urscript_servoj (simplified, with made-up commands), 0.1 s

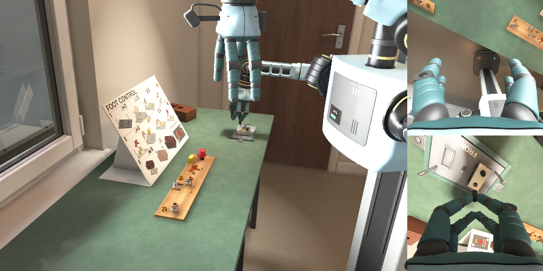R joints 111 128 -108 102 -98 83 60, 240 -614 88, 17 2 -98, -11 99 0, 4, tips 19 -11 131, 19 10 131, -19 6 130, -19 -5 131. L joints 149 25 -127 70 -41 105 -56, 468 187 453, 0 0 -100, 0 -100 0, 112, tips 19 66 131, 19 -66 131, -19 -66 131, -19 66 131. Torso joints 576. Base. Camera 629 797 617, -16 -91 -39, -99 16 2
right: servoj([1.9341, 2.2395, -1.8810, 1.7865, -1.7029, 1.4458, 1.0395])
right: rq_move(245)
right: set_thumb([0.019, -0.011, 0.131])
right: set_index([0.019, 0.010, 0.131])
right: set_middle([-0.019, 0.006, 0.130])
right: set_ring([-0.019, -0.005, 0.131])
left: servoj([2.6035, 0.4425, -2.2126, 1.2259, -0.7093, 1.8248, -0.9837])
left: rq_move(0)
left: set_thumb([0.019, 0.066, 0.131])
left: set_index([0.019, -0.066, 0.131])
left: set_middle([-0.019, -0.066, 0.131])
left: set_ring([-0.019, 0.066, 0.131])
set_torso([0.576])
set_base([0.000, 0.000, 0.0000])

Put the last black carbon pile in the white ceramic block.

right: servoj([1.9304, 2.2457, -1.9239, 1.7809, -1.7114, 1.4002, 1.0333])
right: rq_move(255)
right: set_thumb([0.019, -0.002, 0.127])
right: set_index([0.019, -0.004, 0.125])
right: set_middle([-0.019, -0.004, 0.125])
right: set_ring([-0.019, 0.007, 0.124])
set_base([0.000, 0.000, -0.0002])
